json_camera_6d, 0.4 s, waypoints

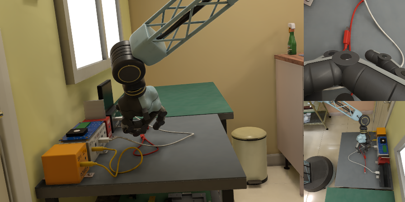R -16 85 994, 16 64 75, 92 -38 13, 19, tips 0 -13 165, 30 -54 60, 0 30 178, -30 -55 59. Camera 1126, -10 -98 -20
{"arm": {"position": [-0.016, 0.085, 0.994], "rotation": [-0.370, -0.664, 0.649, 0.916, -0.379, 0.134], "gripper": 0.019, "thumb": [0.000, -0.013, 0.165], "index": [0.030, -0.054, 0.060], "middle": [0.000, 0.030, 0.178], "ring": [-0.030, -0.055, 0.059]}}

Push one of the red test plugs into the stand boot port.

{"arm": {"position": [-0.034, 0.100, 1.024], "rotation": [-0.251, -0.663, 0.705, 0.934, -0.358, -0.004], "gripper": 0.020, "thumb": [0.000, -0.012, 0.165], "index": [0.030, -0.053, 0.060], "middle": [0.000, 0.031, 0.178], "ring": [-0.030, -0.054, 0.058]}}
